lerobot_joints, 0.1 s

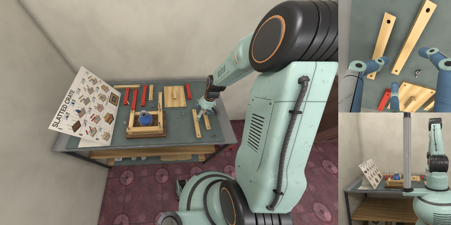R joints 4 31 116 2 29 -86, 436 -26 96, 0 1 -100, 16 99 1, 75, tips 0 -21 146, 50 29 147, -51 29 147. Torso joints 319. Base. Camera 38 206 737, 54 -3 -84, -5 -100 0
{"j1.pos": 3.7, "j2.pos": 30.6, "j3.pos": 116.4, "j4.pos": 1.8, "j5.pos": 29.0, "j6.pos": -86.0, "grip.pos": 53, "thumb_x.pos": 0.0, "thumb_y.pos": -20.8, "thumb_z.pos": 146.5, "index_x.pos": 49.8, "index_y.pos": 29.4, "index_z.pos": 147.0, "middle_x.pos": -50.6, "middle_y.pos": 29.4, "middle_z.pos": 146.9, "t1.pos": 318.6, "forward.pos": 0.0, "left.pos": 0.0, "turn_left.pos": 0.0}

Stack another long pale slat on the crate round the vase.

{"j1.pos": 7.8, "j2.pos": 35.1, "j3.pos": 114.0, "j4.pos": 1.6, "j5.pos": 26.3, "j6.pos": -96.1, "grip.pos": 53, "thumb_x.pos": 0.0, "thumb_y.pos": -20.7, "thumb_z.pos": 146.5, "index_x.pos": 49.7, "index_y.pos": 29.4, "index_z.pos": 146.9, "middle_x.pos": -50.5, "middle_y.pos": 29.3, "middle_z.pos": 147.0, "t1.pos": 318.6, "forward.pos": 0.0, "left.pos": -0.1, "turn_left.pos": 0.0}
